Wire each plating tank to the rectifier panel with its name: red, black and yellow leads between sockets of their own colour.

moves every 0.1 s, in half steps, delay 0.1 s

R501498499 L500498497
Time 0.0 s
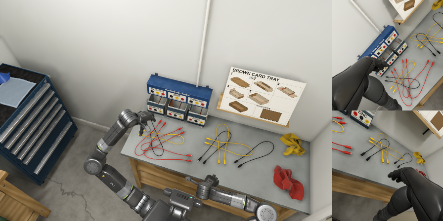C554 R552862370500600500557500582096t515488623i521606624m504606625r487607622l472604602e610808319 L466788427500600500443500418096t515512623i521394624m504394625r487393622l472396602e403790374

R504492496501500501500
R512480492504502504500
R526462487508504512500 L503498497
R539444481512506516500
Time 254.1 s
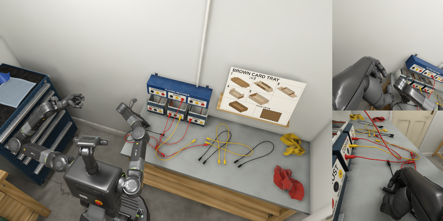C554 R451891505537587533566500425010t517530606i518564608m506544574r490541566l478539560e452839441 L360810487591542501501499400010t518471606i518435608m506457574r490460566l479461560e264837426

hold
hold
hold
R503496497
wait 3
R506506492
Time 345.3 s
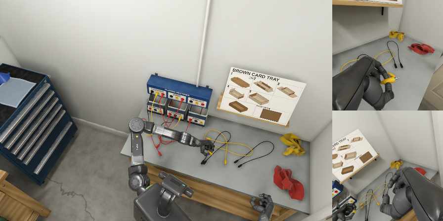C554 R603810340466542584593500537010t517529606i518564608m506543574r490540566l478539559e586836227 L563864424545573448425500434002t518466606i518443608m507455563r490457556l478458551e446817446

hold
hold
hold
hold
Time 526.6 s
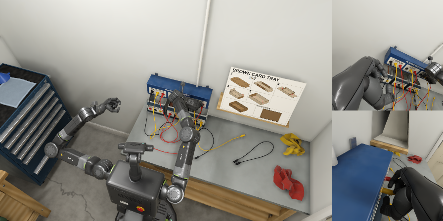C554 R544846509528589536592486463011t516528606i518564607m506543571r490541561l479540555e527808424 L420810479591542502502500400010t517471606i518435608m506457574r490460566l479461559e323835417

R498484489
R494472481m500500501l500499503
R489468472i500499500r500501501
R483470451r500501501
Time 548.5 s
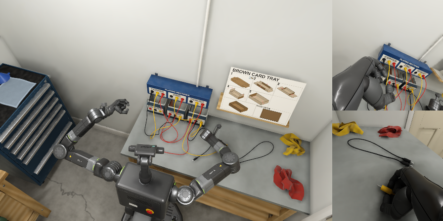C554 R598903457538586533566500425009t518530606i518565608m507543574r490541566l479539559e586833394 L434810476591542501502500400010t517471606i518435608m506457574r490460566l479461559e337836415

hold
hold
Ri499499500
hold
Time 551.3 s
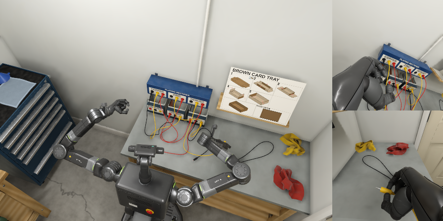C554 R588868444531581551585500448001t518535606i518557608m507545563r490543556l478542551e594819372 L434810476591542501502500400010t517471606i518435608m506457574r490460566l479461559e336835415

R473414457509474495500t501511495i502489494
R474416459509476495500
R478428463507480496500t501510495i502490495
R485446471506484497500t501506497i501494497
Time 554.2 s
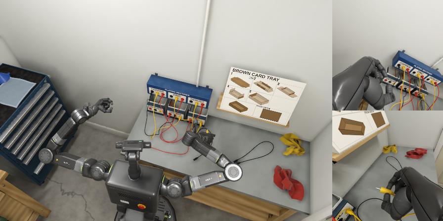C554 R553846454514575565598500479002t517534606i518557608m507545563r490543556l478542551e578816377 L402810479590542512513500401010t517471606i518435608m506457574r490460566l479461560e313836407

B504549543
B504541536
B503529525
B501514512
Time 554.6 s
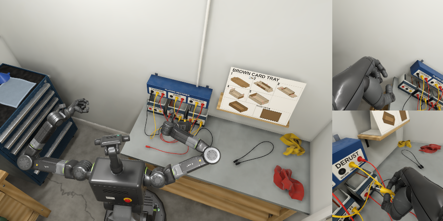C554 R520846473506575566600500491002t517534606i518557608m507545563r490543556l478542551e555816399 L367810479588542523525500403010t517471606i518435608m506457574r490460566l479461560e288835396

hold
hold
hold
R493498501501498499500
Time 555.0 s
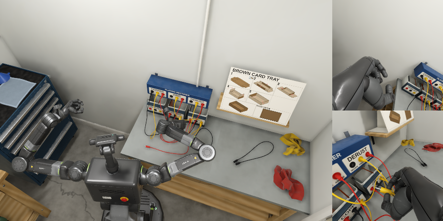C554 R515846475504575566600500493002t517534606i518557608m507545563r490543556l478542551e551817401 L363809478587542525527500404010t517471606i518435608m506457574r490460566l479461560e284835394

R491496502
hold
hold
hold
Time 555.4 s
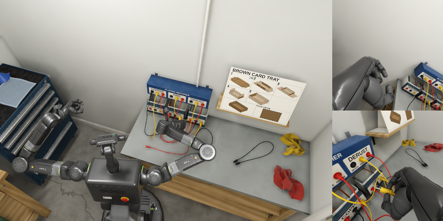C554 R514846476504575567600500494002t517534606i518557608m507545563r490543556l478542551e551817402 L361810478587542525527500404010t517471606i518435608m506457574r490460566l479461560e284835394

hold
hold
R486502499500498500500
R469506498499494499500t500507497i501493496
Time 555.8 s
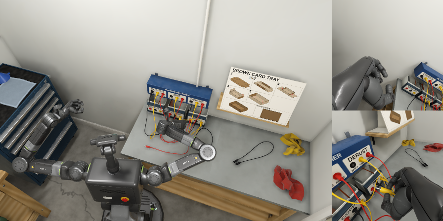C554 R515846476504575567600500494002t517534606i518557608m507545563r490543556l478542551e551817402 L362810478587542525527500404010t517471606i518435608m506457574r490460566l479461560e284835394

R442510498497490497500e474464534
R421514499497488497500t501508496i502492495e455438546
R395518497496484496500e433416560
R378524496496482496500e411410572
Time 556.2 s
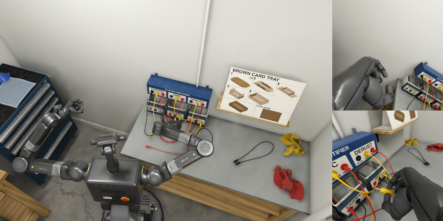C554 R505848475501575566600498500002t517534606i518557608m507545563r490543556l478542551e546810408 L362810478587542525527500404010t517471606i518435608m506457574r490460566l479461560e284835394

R369526494497480494500t501508497i501492496e392416581
R366528494497478494500t501510496i501490495e377424578
R367528496495478494500t502511495i502489494e370444577
R368528497495480494500t502513494i502487493e361448563
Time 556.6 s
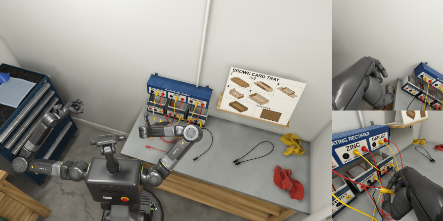C554 R480853475496576564599494513001t517535606i519557608m507545563r490543556l478542551e526794423 L362810478587542525528500404010t517471606i518435608m506457574r490460566l479461560e284835394

R367530501495480494500t502512494i501488493e354466559
R366532510496482493500t503513493e357484556
R370538523495486494500t504515492i498488492e365514559
R379546536495492494500t505516491i499486491e372532555
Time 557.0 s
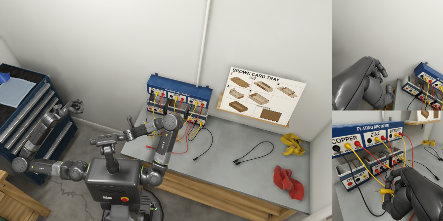C554 R454859475492579561596490525000t516535606i523555608m507545563r490543556l478542551e499787435 L361810478587542525528500404010t517471606i518435608m506457574r490460566l479461560e284835394

R396552561495500494500t505517490i500485490
R418558582493508495500e406576554
R450558604493518495500i503485491e447610564
R484558614492526497500e478638565 Le500502497
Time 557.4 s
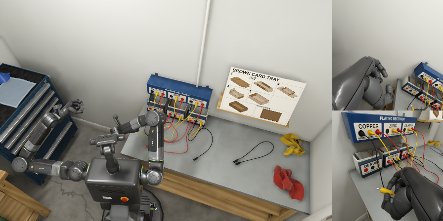C554 R432870486496582558596487526001t517535606i519556607m507545563r490543556l478542551e476796446 L361810478587542525528500404010t517471606i518435608m506457574r490460566l479461560e284835394

R516556620492534497500e496646555
R536552615492536500500e496642541
R551546602494536500500e496624525
R562542587494536500500e491606514
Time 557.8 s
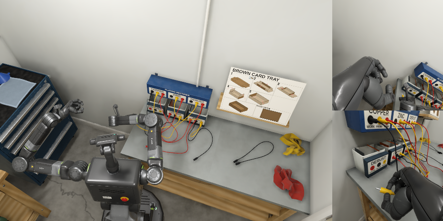C554 R432881508508585552599486507001t517535606i519556607m507545563r490543556l478542551e473822457 L362810479587542525528500404010t517471606i518435608m506457574r490460566l479461559e284835394

R573538566494534500500e497580505
R581532545494530500500e505552503
R584522524497524500500e523522501
R580514506497520500500t503514493i502489494e533494500
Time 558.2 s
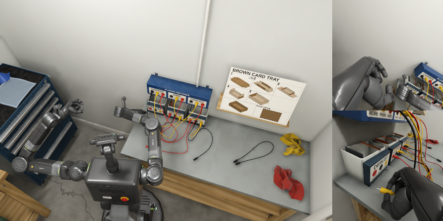C554 R444889522519588544598486486001t517535606i519556607m507545563r490543556l478542551e472839459 L361810478587542525528500404010t517471606i518435608m506457574r490460566l479461560e284835394

R573506491499516501500t502509496i501493497m500501499r500500499e538474501
R566504484499512501500i501494497e540466499
R563500481499510501500t501509496i502492496e544474498
R563502481497510500500m500500501e544480495
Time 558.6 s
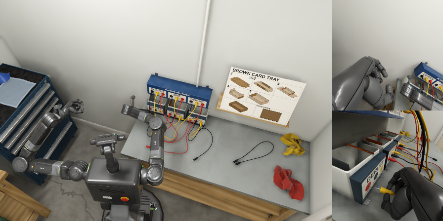C554 R459892521523588540596486475002t518534607i519556608m507545562r490543555l478542550e480835459 L362810478587542525527500404010t517471606i518435608m506457574r490460566l479461560e284835394

R565502479497510500500e544486495
R561502481497510500500
R553502482499510501500
R539502487499508501500
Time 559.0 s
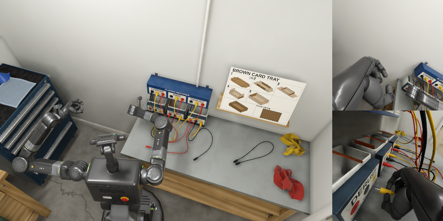C554 R471892518526589537594486469002t517534607i520556608m507546563r490543555l478542550e489832457 L362810478587542525527500404010t517471606i518435608m506457574r490460566l479461560e284835394

R525500491
hold
hold
hold
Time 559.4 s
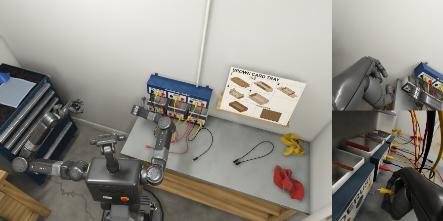C554 R476893516527589536593486466002t517534607i520556608m507546563r490543555l478542550e493832457 L362810478587542525527500404010t517471606i518435608m506457574r490460566l479461560e284835394

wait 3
R502496496
hold
hold
R501498499
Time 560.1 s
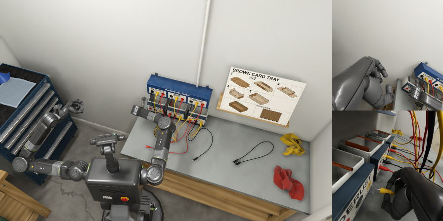C554 R476893516527589536593486466002t517534607i520556608m507546563r490543555l478542550e493832457 L362810478587542525527500404010t517471606i518435608m506457574r490460566l479461560e284835394

hold
hold
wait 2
R503498503503504500500
R505500509504508499500
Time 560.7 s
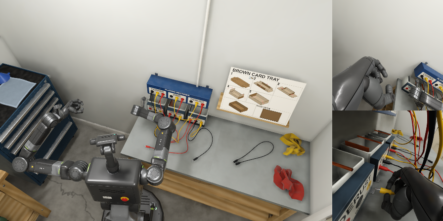C554 R476893516527589536593486466002t517534607i520556608m507546563r490543555l478542550e493832457 L362810478587542525527500404010t517471606i518435608m506457574r490460566l479461560e284835394

R508500512504510499500
R506500513504510499500
R506498513
R506498513
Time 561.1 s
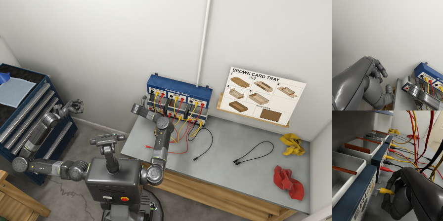C554 R477893519530588536590486459002t517534607i520556608m507546563r490543555l478542550e490833457 L362810478587542525527500404010t517471606i518435608m506457574r490460566l479461560e284835394

R506496513
R504496510
R503496506
R503496503t502510495i501491495r500500501
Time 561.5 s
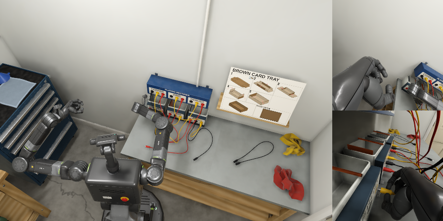C554 R478893521530588536590486459002t517534607i520556608m507546563r490543555l478542550e489834458 L362810478587542525527500404010t517471606i518435608m506457574r490460566l479461560e284835394

Rt502512494i501489494
Rt502513493i501488493
Rt502515492i500486492
Rt503516491i501485490
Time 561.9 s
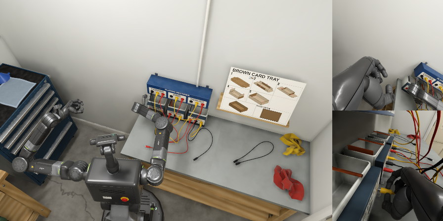C554 R478893521530588537590486459001t516535606i520556608m507546563r490543556l478542550e489834458 L362810478587542525527500404010t517471606i518435608m506457574r490460566l479461560e284835394

Rt503515492i503486492r500500499
Rt504516491i503485491
Rt505522485i505479485
R501496499t505524484i505478484
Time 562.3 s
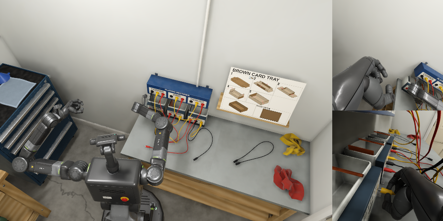C554 R478893521530588537590486459001t516535606i519556608m507546563r490543556l478542550e488834458 L362810478587542525527500404010t517471606i518435608m506457574r490460566l479461560e284835394

R503494500
R503494503
R505494506
R507496510
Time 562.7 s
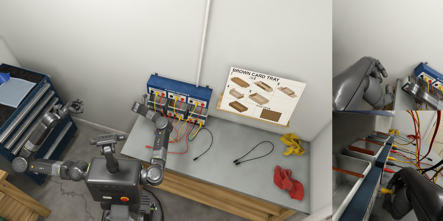C554 R478892521530588536590486459000t515536606i519556608m507546563r490543555l478542550e488834458 L362810478587542525527500404010t517471606i518435608m506457574r490460566l479461560e284835394

R508496515
R508498517
R507496520
R509496522
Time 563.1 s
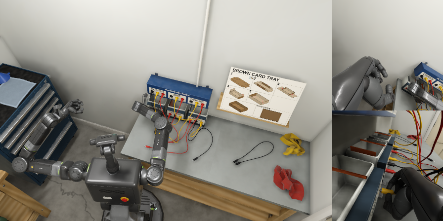C554 R478892523530588536590486459000t513536606i519556608m507546563r490543555l478542550e487834458 L362810478587542525527500404010t517471606i518435608m506457574r490460566l479461560e284835394

R509498522
R510498520
hold
R509500519
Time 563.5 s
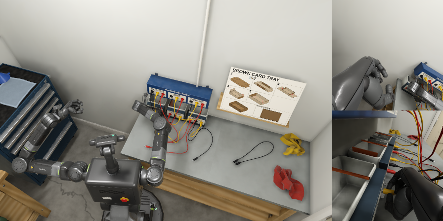C554 R478892524530588536590486459000t511537605i518557608m507546563r490543555l478542550e486835458 L361809477587542525527500404010t517471606i518435608m506457574r490460566l479461560e284835394

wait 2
R508502517
R505504520
R504504523
R507502526
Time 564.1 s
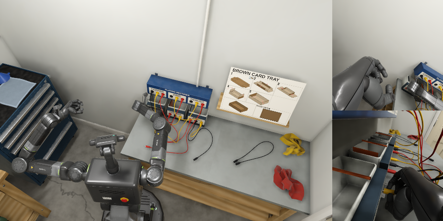C554 R479892525530588537590486459000t511537605i518557608m507546563r490543555l478542550e485835458 L362809477587542525527500404010t517471606i518435608m506457574r490460566l479461560e284835394

R507502520
hold
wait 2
R505502512
R504502507
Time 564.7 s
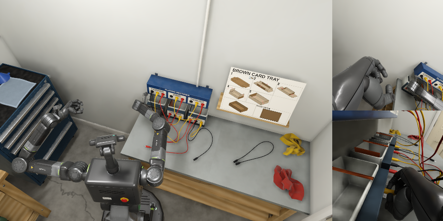C554 R479892526531588536590486459000t511537604i518557608m507546563r490543555l478542550e484835458 L361809477587542525527500404010t517471606i518435608m506457574r490460566l479461560e284835394

R501502501
R500502500
R500502500
hold
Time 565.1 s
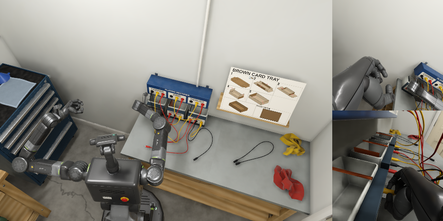C554 R479892525530588537590486459000t512537605i519557608m507546563r490543555l478542550e485835458 L362810478587542525527500404010t517471606i518435608m506457574r490460566l479461560e284835394

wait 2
Rt507516491i503483489m500499502r500499502l500499501
Rt506504498i501496496m500498507r500498506l501499503
Rt505494501i499506499m500499507r500498509l501497507
Rt505492502i498508500m500498508l501498507
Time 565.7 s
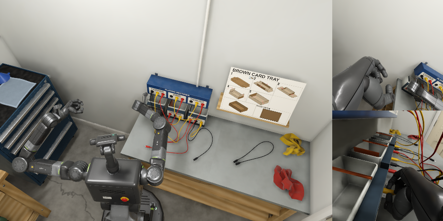C554 R478892525530588537590486459000t514536605i519558608m507544567r490541559l478541552e485835458 L362810478587542525527500404010t517471606i518435608m506457574r490460566l479461559e284835394

Rt504492502i499507500m499500506
Rt501496501i499504500m499500502r500500503l500500503
Rt500499500i500501500m500500503
R503500497t499501500i500499500m500501503r500499502
R502492493m500501504
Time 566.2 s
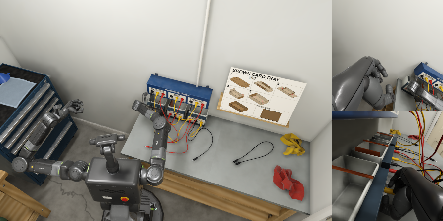C554 R478892526530588537590486459011t518529607i517566607m506543572r490541566l479539559e485835458 L361810478587542525528500404010t517471606i518435608m506457574r490460566l479461560e284835394

R498484489r499500501
R487472485501498501500
R471464483503496500500m500500499
R446464484503490500500r500500499
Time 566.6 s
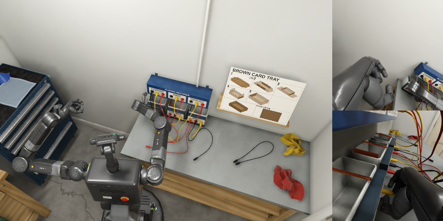C554 R477890524530588537590486459010t517530607i518565608m506544576r490540567l479539560e486833458 L362810479587542525527500404010t517471606i518435608m506457574r490460566l479461560e284835394

R423468486501484499500
R409470488504480499500e449474500
R406470485504478499500e444464497
R411466478506476497500e456464493
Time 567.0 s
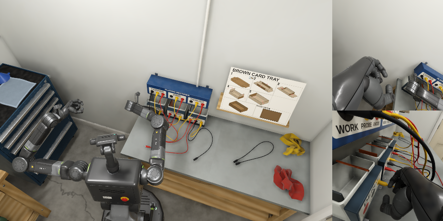C554 R463884522527587541594486468010t517530607i518565608m506544574r490540566l479539560e481828458 L362810478587542525527500404010t517471606i518435608m506457574r490460566l479461560e284835394

R413458466507470499500e471456491
R422450446508464500500e491434484
R433442428510458499500e505422479
R444438413510454499500e513410470
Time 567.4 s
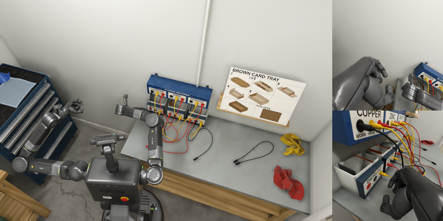C554 R446876517519585550598487486010t517530607i518565608m506544574r490540566l479539560e475819456 L362810478587542525527500404010t517471606i518435608m506457574r490460566l479461560e284835394

R454434407511454501500e520408463
R460436404510454502500e523416460
R461438406508454503500
R464442414507456502500
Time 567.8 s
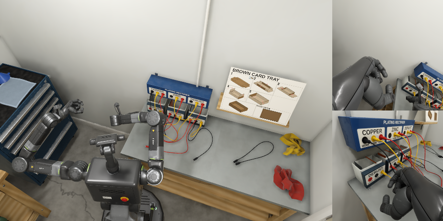C554 R435864500502580559598486515010t517530607i518565608m506544574r490540566l479539560e478802449 L362810478587542525527500404010t517471606i518435608m506457574r490460566l479461560e284835394

R469448426507462502500
R476462443505472503500
R485474462503482503500
R493486480501492501500
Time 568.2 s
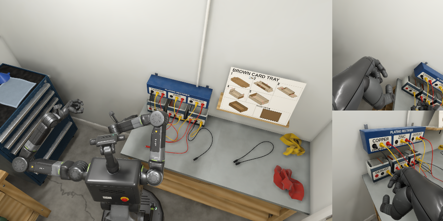C554 R428854485485577562591486539010t517530607i518565608m506544574r490540566l479539560e483793444 L362810478587542525527500404010t517471606i518435608m506457574r490460566l479461559e284835394

hold
hold
hold
hold
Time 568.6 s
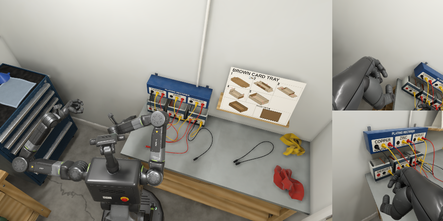C554 R426852483482577562589486543010t517530607i518565608m506544574r490540566l479539560e483792443 L362810478587542525527500404010t517471606i518435608m506457574r490460566l479461560e284835394

R506502500499500501500
R510506502494502503500e504498499
R515512502487506504500e506494495
R520516504483510505500e507492493
R524522503478512509500e512494492
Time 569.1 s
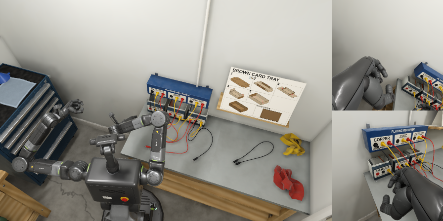C554 R428854483482579559590489542010t517530607i518565608m506544574r490540566l479539560e484791442 L362810478587542525527500404010t517471606i518435608m506457574r490460566l479461560e284835394

R525524504475514511500e516490491
R528528502471516515500e519488488
R528528502468520521500e523488487
R527528503466524528500e528490486
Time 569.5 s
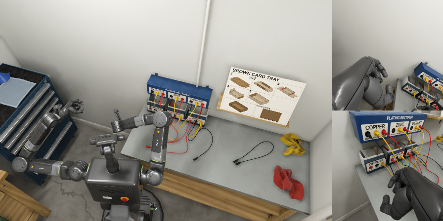C554 R432859484481586547594502534010t517530607i518565608m506544574r490540566l479539560e488789441 L362810478587542525527500404010t517471606i518435608m506457574r490460566l479461560e284835394

R522522504467526535500e529490485
R517516507468530542500e531486480
R497508500470534554500e532490482
R456502481471544572500e535498488
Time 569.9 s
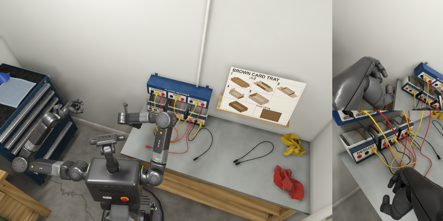C554 R436864484468589532595529514010t517530607i518565608m506544574r490540566l479539560e494787437 L362810478587542525527500404010t517471606i518435608m506457574r490460566l479461560e284835394

R414494459470554589500e540508494
R391476447464566597500e538514498
R389452449456576601500e543518497
R396428456445582600500e545520497
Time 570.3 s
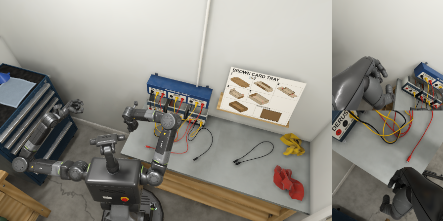C554 R421863478435568533563573474010t517530607i518565608m506544574r490540566l479539560e500788436 L362810478587542525527500404010t517471606i518435608m506457574r490460566l479461560e284835394

R408408470435586601500e547522495
R424392485425588599500e547524495
R448382501418588598500
R469376517410588594500
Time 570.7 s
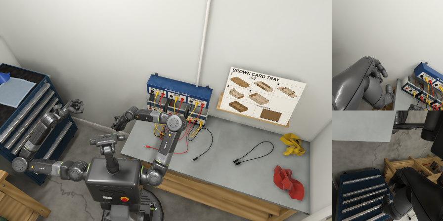C554 R402845474425537555482568429010t517530607i518565608m506544574r490540566l479539560e509791434 L362810478587542525527500404010t517471606i518435608m506457574r490460566l479461560e284835394

R491378532404584594500
R515386543402580591500
R537400553399576591500
R555416558397574589500
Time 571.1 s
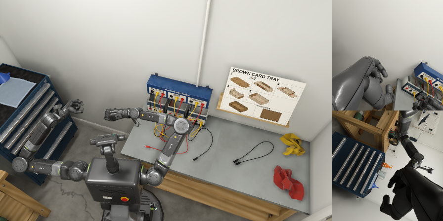C554 R399822481442536573420491441010t517530607i518565608m506544574r490540566l479539560e517795432 L362810478587542525527500404010t517471606i518435608m506457574r490460566l479461560e284835394

R570436560399570588500
R583454560403568587500
R593474556408566583500e535528488
R597492548414562577500e532522485
